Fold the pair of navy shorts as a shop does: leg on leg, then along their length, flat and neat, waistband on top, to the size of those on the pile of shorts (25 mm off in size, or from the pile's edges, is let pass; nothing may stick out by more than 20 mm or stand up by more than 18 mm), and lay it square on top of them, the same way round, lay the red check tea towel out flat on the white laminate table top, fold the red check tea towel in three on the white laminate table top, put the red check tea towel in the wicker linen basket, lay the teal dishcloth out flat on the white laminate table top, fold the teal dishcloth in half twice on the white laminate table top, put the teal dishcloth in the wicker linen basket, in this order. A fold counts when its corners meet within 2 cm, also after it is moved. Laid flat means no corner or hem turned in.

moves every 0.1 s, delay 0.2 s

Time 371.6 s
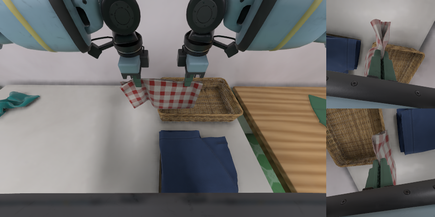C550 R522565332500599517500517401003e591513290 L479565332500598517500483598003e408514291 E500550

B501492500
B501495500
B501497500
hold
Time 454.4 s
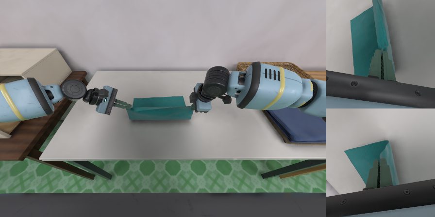C550 R537608338491595531497530405002e609547286 L461604337573565520472556422002e372548271 E500550

R500520480498500499500 L500521480500501503500
R500520479 L500520480
R500520480498500500500 L499520480501501503500
R501520480 L499521480501501504500
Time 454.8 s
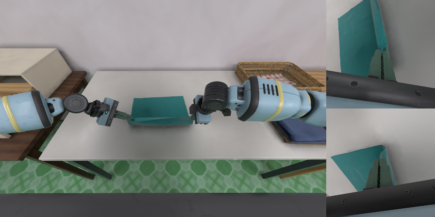C550 R537617329492596528497528404002e611552284 L461613328572567519469555423002e370549268 E500550

R501518479e503506496 L499520479502501504500
R500517478501500500500 L499519478502502504500
R500515478 L499517478503502504500
R501515478501500500500 L499516478504501504500
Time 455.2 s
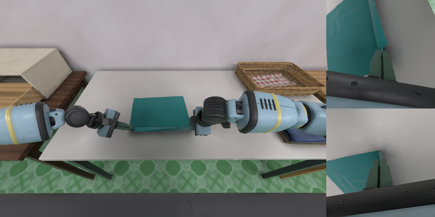C550 R537624321492596527497527404002e613556282 L461621321569570519465555424002e369550267 E500550

R501511482501500500500 L499513482504501504500
R500508487501500500500 L500509487503501503500e499499499
R500504493 L499505493
hold
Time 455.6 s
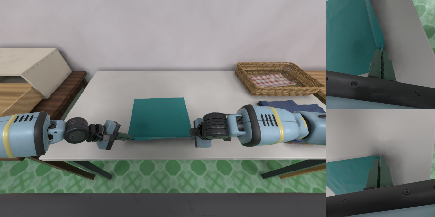C550 R537631311491595529497529404002e615560280 L461629310565573522460557428002e368550265 E500550

hold
hold
R500501498500500499538 L500500499500500501538
R500501495 L500500497
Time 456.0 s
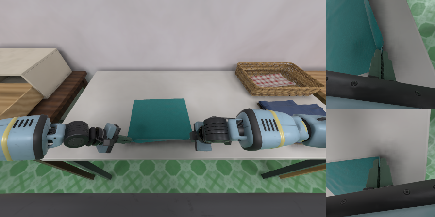C550 R537632309491595529497529404002e615561279 L461630309565573522460557429002e368550265 E500550

R500501493 L500501495
R500501493 L500501495
R500502494 L500501495
R500502495 L500501495
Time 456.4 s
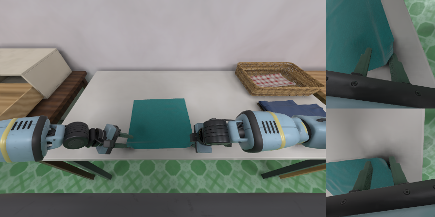C550 R537633307492595529497529404034e615561279 L461630307564573522459557429036e368550264 E500550

R500501496 L500501496
hold
hold
hold
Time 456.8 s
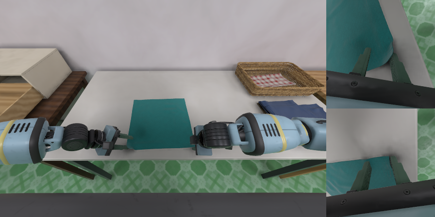C550 R537633305492595529497529404040e615562279 L461630306564573522459557429039e367551263 E500550

hold
hold
R500500501
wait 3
R505497500 L494499499
R511495500 L487496499
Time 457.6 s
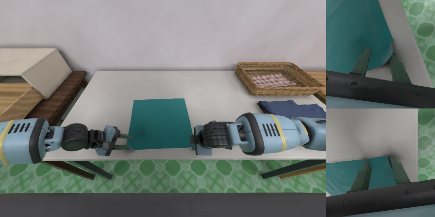C550 R537633305492595529497529404040e615562278 L461630306564573522459557429039e367551263 E500550

R514491499500503501500 L482491499501501501500
R514489498500506502500 L482488498503503504500
R509488498499510504500 L486489497505504507500
R504488498498514505500 L492490496506505510500
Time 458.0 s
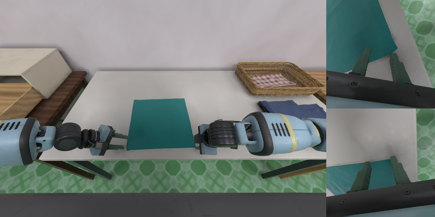C550 R542630305492595530494529405040e619560276 L455628305563574522457557430040e365548260 E500550

R501488497498516505500 L495491496507506511500
R500487496499516505500e502496499 L496490496508506512500
R500486496499516505500 L495490496508505512500e499493499
R500487497499516505500 L495490496507505511500
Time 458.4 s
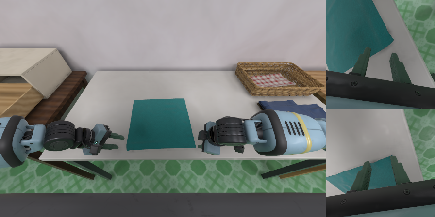C550 R543625304491595529472526407040e622559273 L451624303554580525444557440040e362546256 E500550

R500490498499513504500 L496492497506505509500
R500493498499509503500 L498494498504503506500
R500496499 L499496499502501503500
hold
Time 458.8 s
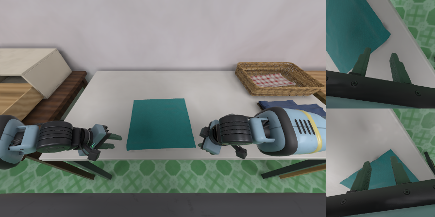C550 R543620303491595530453523414040e623558272 L450620302544585530432553449040e362543255 E500550

hold
hold
R499500500501503502500 L502502499502502503500
R497501500503506504500 L503502499504503505500
R496502500505509505500 L505502499507503508500
